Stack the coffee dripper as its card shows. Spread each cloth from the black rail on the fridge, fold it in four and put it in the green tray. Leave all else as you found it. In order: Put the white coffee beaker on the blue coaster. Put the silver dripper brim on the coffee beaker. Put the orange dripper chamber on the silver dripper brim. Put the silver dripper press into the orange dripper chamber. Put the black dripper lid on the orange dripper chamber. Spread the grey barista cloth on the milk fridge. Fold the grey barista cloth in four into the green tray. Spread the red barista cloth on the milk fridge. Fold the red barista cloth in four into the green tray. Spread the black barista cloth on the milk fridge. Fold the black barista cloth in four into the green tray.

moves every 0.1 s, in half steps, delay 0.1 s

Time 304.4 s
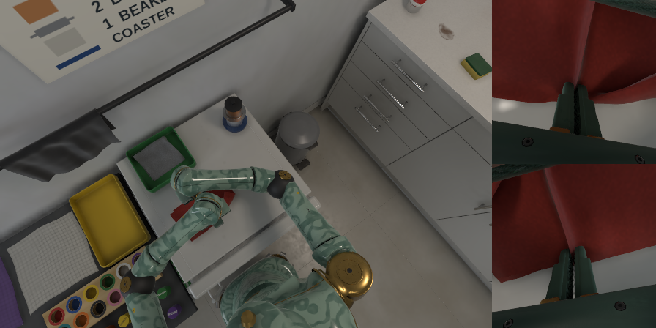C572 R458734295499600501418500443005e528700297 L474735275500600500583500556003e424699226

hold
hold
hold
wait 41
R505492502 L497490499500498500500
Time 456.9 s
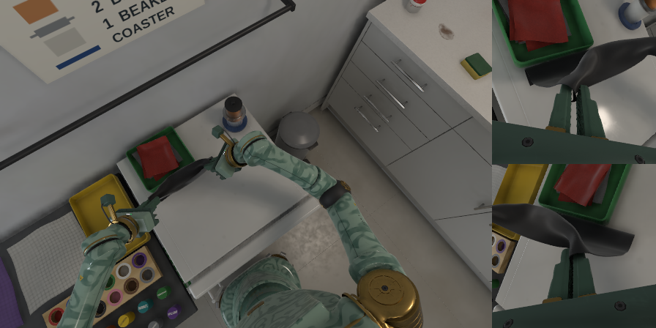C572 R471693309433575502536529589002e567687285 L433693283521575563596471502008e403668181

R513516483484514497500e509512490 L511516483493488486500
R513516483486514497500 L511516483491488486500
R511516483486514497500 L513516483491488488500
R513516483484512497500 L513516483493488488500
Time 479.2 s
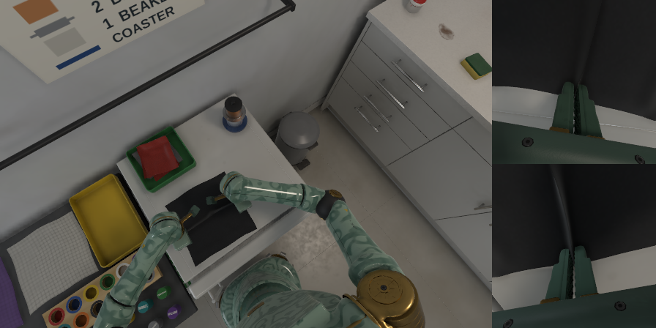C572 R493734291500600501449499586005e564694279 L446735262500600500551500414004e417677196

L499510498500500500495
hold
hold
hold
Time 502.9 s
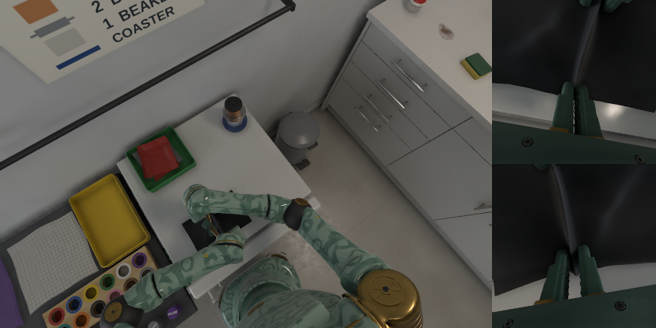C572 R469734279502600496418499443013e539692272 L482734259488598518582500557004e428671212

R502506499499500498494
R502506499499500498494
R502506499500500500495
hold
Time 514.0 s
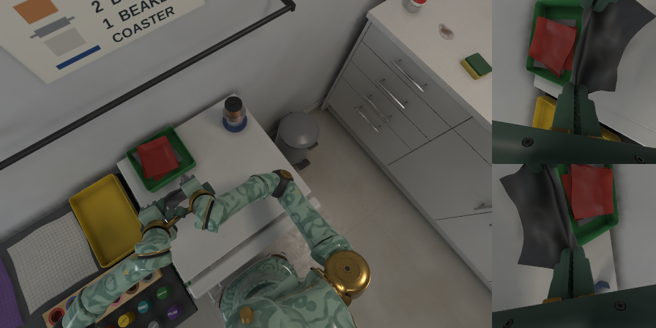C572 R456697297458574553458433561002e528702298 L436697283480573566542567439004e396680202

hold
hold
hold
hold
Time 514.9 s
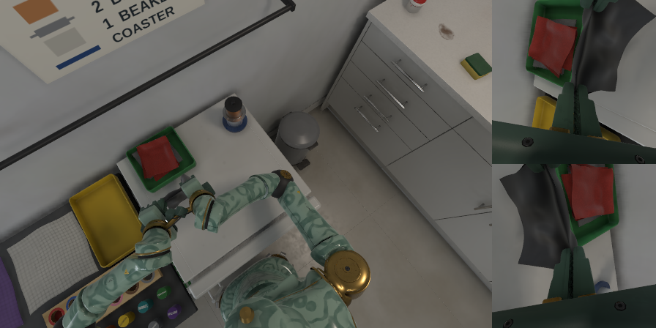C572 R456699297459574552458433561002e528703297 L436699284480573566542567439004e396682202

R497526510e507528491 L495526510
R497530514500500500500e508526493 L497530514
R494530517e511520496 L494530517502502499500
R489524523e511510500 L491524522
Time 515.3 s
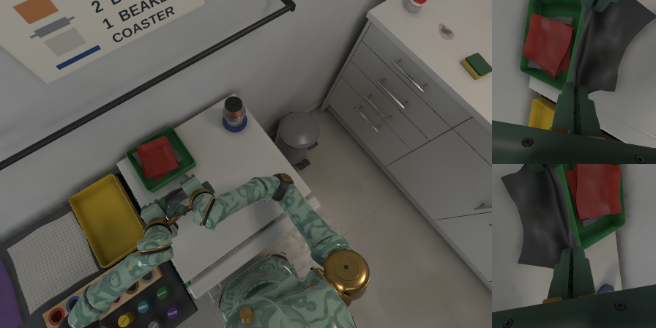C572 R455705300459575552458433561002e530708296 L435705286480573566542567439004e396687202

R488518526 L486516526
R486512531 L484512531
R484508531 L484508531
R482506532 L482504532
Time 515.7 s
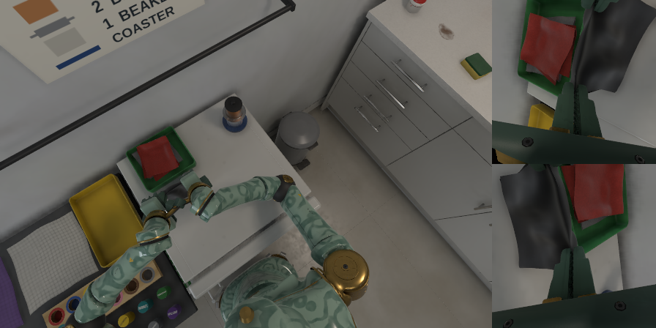C572 R452709307459575552458433561002e531709295 L432708293481573566542567439004e398690204

R482502532 L480502533
R479498531 L479500531
R477498532 L479500531
R479500531 L477498532
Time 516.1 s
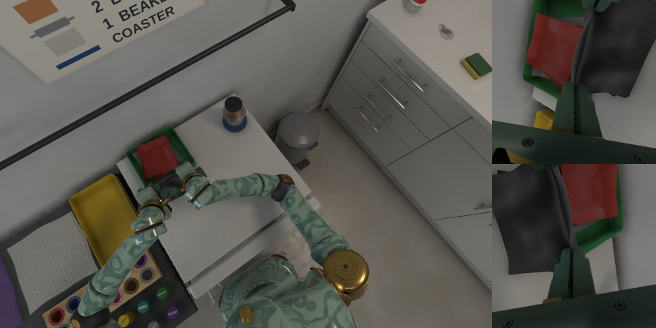C572 R447709314459574552458433561002e530707296 L427709300481573566542567438004e400690206

R479500531 L477498532
R479498531 L479500531
R482500528 L482500528
R483500523 L484500525
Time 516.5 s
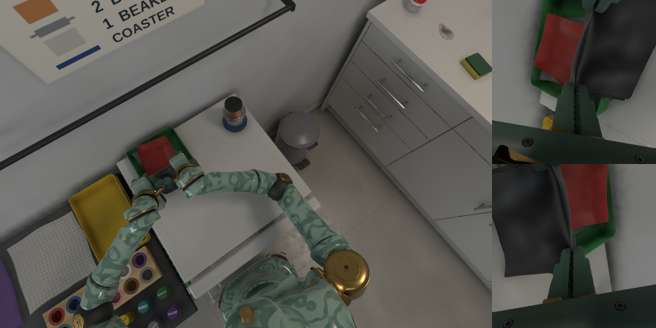C572 R442710321459574552458433561002e528705296 L422709307481573566542567438004e402690209

R486498520 L484500521
R489500517500500500500 L487500517
R490500514 L490500514
hold
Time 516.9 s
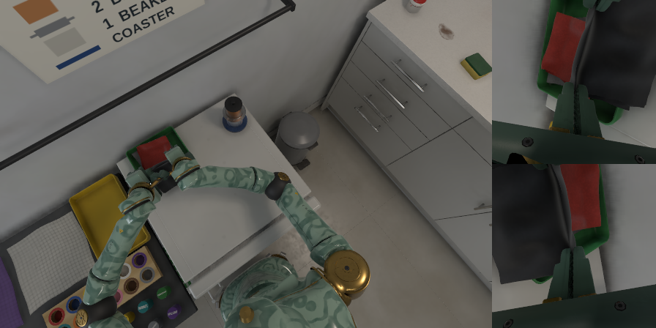C572 R439710326459574552457433561002e526702296 L419710312481573566542567439004e404690212

hold
R502498499
hold
R500500500
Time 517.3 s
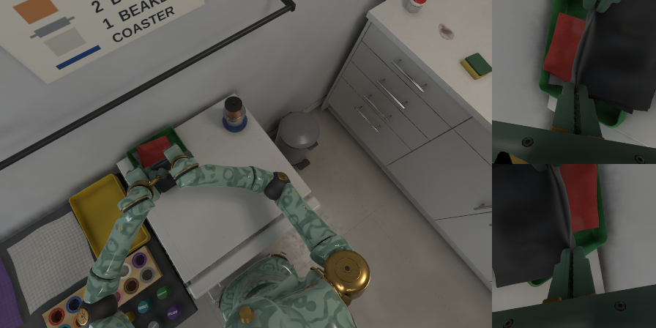C572 R438710326458574552458433561002e526702296 L418710313481572566542567439004e404690212

hold
R499498503 L499500503
R495500508 L493500511500498500500
R488502515 L487502517
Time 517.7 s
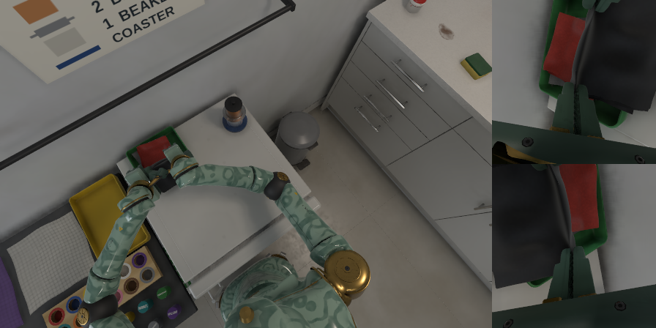C572 R438710327458574552458433561002e525702296 L418710313481573566542567439004e404690212

R484504521 L484504521
R481506524 L483506523
R481508524 L484506525
R484510525 L484508525
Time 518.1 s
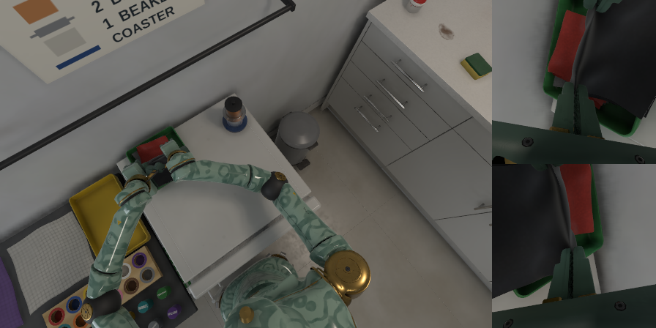C572 R434711332459575552458433561002e522699295 L414712319481573566543567439004e407690215

R485512523498500501500 L483510523500500500500
R484514521 L482514521
R484516521 L484516521500500500500
R486518520500500500500 L486520520
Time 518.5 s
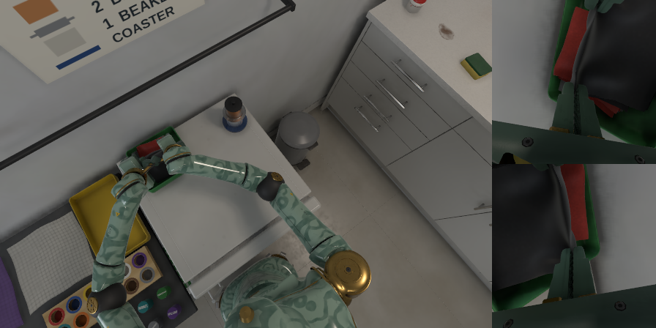C572 R430715338459575552458434562002e519697294 L409715325481573565543566438004e410690219

R487520517 L488520519497500499500
R488520515497500499500 L488520515
R491518512 L491516512
R495514508 L493514509500500500500
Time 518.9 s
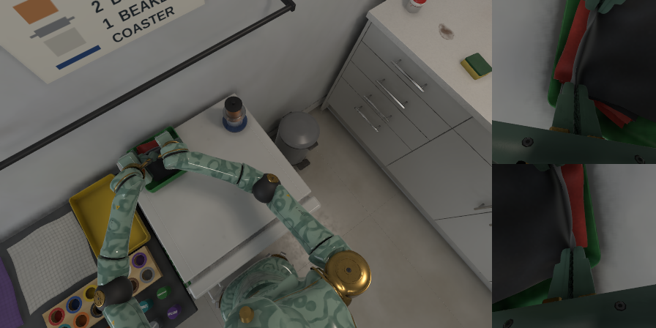C572 R427719342460576550457435563002e516695292 L407719328482574564543565437004e413691222

R496512506500500500500 L496510506
R497506503 L499506504
L498502501
hold
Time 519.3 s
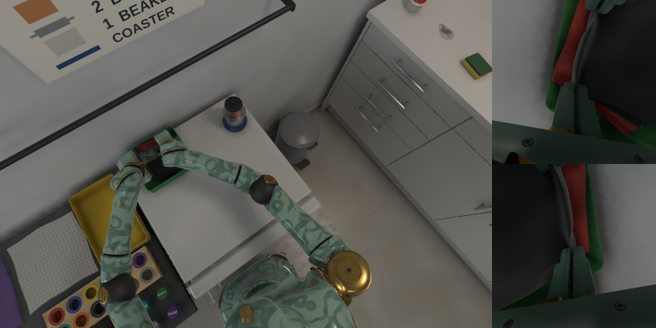C572 R426722343460576550457436563002e515695291 L406722330482575564544565437004e415691223

hold
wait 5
R502496499497500499511 L502498499497502499510
R502496499497498499512
L504496499
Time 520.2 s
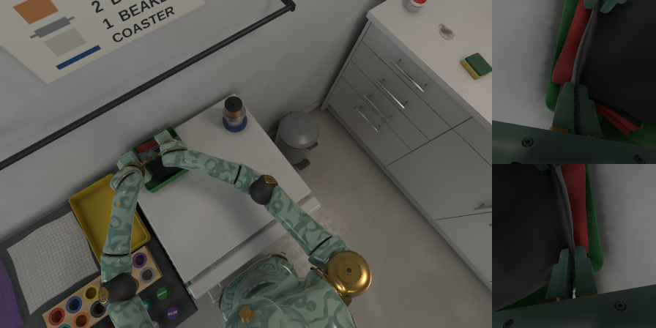C572 R426721343460577549456436564014e515694291 L406722330483575564544564436014e415691223

hold
R499498503 L498498501
R496498506 L496498506
R495496508 L495496508
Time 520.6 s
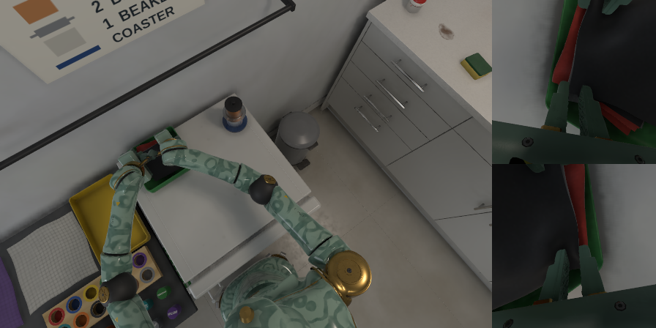C572 R426721344460577549456437563014e514693291 L406721330483575563544564436014e416690224

R495494510 L495496510
R493494509 L493494511
R493492509 L493490511
R496482506 L496482506
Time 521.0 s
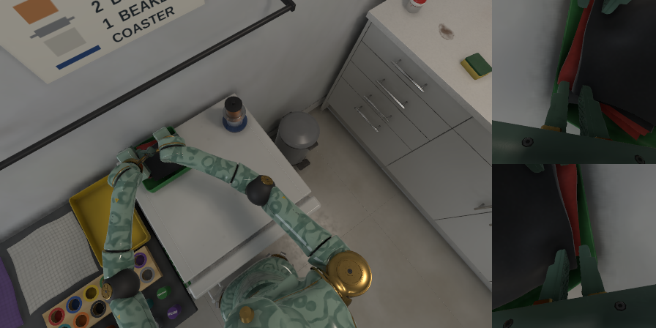C572 R424721346460577549456437563014e511690289 L404721333483575563543564436014e418688226

R501472502500500500504 L497472499500500500504
R507458495 L501458491
R514450491502500499506 L505450483500500500506
R521446486 L506448475
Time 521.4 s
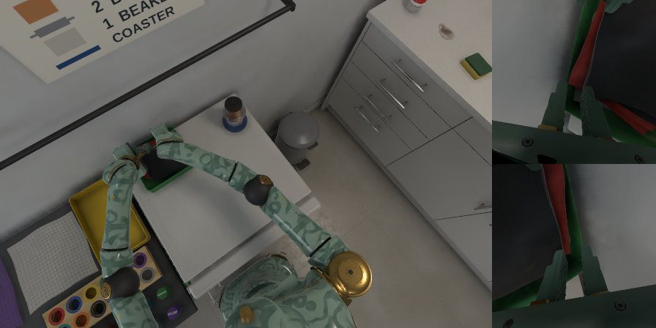C572 R425713346460577549456436563024e512687291 L404714332483575563543564436024e417685226

R527446482501502502505 L507446468500500500505
R537452480499500503500 L506452459
R546462481498498501504 L506460453498498501505e463488469
R549468482498498501500 L506468451e465488468
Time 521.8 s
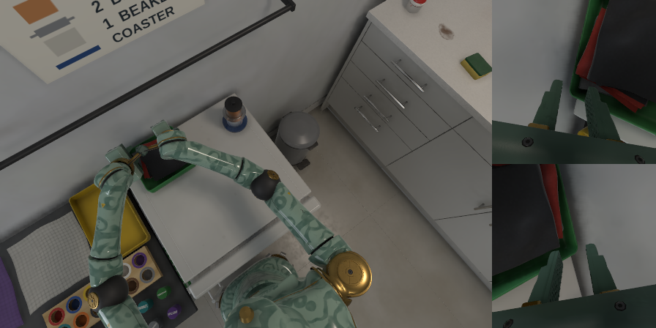C572 R432703342459576549456436563033e519690296 L405703324482575563543564436034e409683219

R549470482498498501505 L505470449499498503505
R550470480 L504470447499498503500
R550472480498500501505 L505472449498498501505
R551470482497498503500 L504472452496498501500
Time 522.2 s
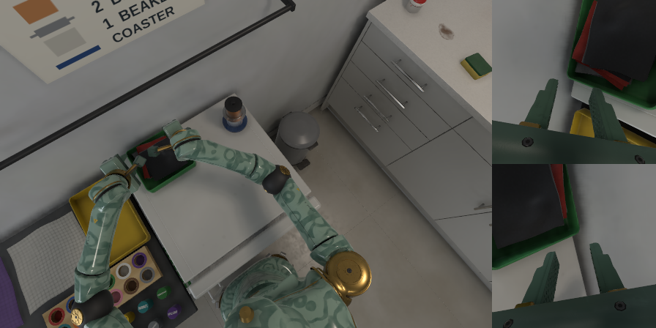C572 R443696338457576548456436563043e527693300 L406696313480575563543564437044e402681212

R551472482496498501504e539500520 L505470449496498501504
R553474481498498501500 L504472447
R553476481498498501504 L502478446498500501504
R553480481 L501480444
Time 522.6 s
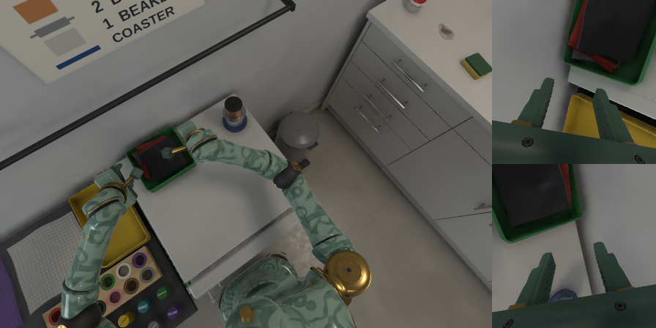C572 R454690334455576547456436563051e536694304 L407690302478576562544564437052e397678205

R553482483498500501504 L504482445496498501503
R551482483 L502484448
R549484482498498501500 L502484452498498501503
R543484484498498501500 L501484457
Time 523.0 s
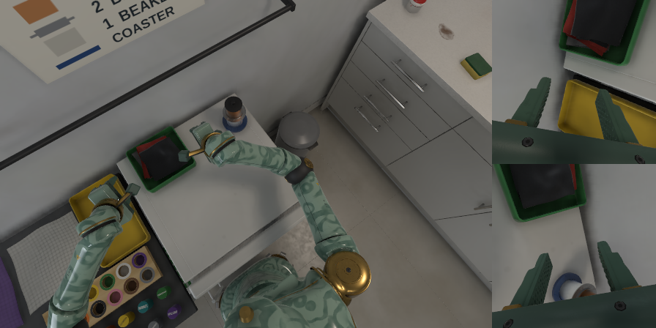C572 R465686330454576546457436563055e546693307 L408687290477576561543564437058e393676197

R538488488498498501504 L503488461498500501500
R532490488 L503490467498500501500
R526490490 L501492474
R521492492 L501492478498498501500
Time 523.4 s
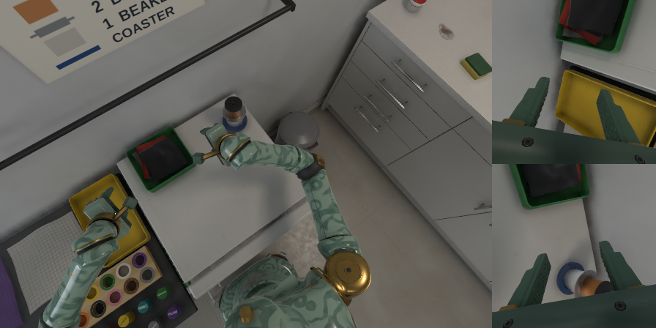C572 R473684328453576545456436563059e553691309 L408684283476576560543564436058e391674192

R517496494498500501500 L500494483498498501503
hold
R504498499 L501498497
hold
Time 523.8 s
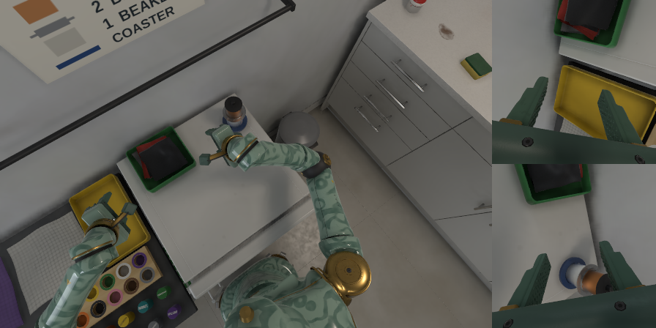C572 R476683327453576544456436563059e555691309 L408683280475577559544563436061e390673190

hold
hold
hold
hold
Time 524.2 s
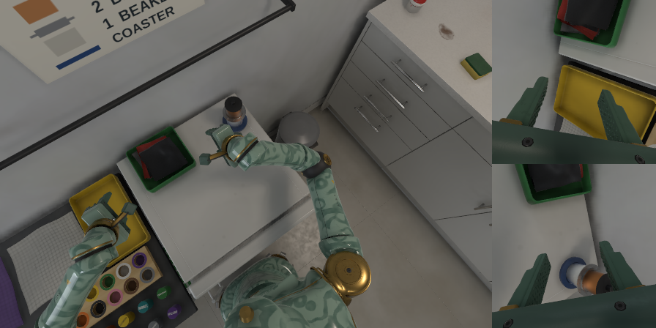C572 R476683327453576544456436563059e555691309 L408683280475577559544563436061e390673191

hold
hold
hold
hold
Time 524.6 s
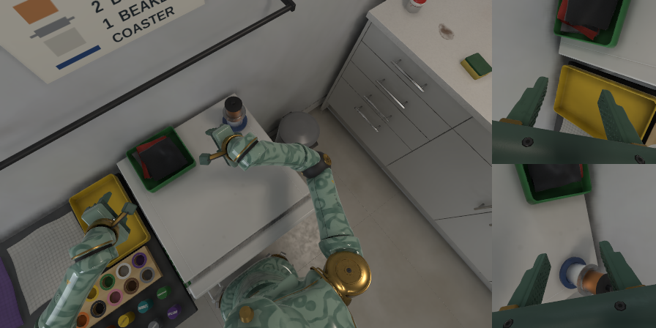C572 R476683327453576544456436563059e555691309 L408683280475577559544563436061e390673191

done
